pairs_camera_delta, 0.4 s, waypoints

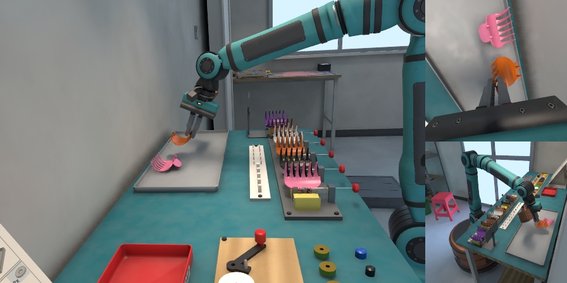R -71 -28 1062, -32 89 31, -93 -36 7, 9. Camera 365, -5 -95 -29

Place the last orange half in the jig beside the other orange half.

position x=+84 y=-37 z=-69 rotation rx=-3.8 ry=+28.0 rz=-4.7 grip=-8
